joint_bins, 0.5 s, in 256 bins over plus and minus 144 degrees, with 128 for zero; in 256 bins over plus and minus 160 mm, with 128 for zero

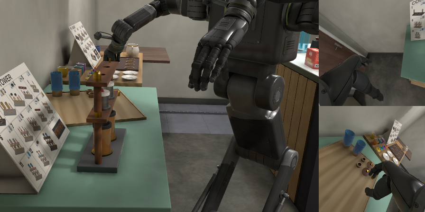R joints 90 117 -113 122 44 -89 123, 146 -609 167, 1 0 -100, -33 -95 0, 38, tips 15 20 124, 24 73 126, 6 73 125, -10 40 66, -22 39 59. L joints 114 49 -110 109 71 -66 66, 510 199 345, 0 0 -100, -100 0 0, 96, tips 15 12 123, 21 -106 124, 4 -106 125, -13 -107 122, -28 -104 102. Torso joints 375. Base. Camera 1139 632 528, -70 -65 -31, -69 72 4

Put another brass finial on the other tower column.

129 131 121 116 130 134 132 102 128 128 128 128 128 128 128 128 128 128 128 128 128 128 128 128 128 129 128 128 128 128 255 128 128 128 128 128 128 128 128 128 128 128 128 128 128 128 128 128 128 128
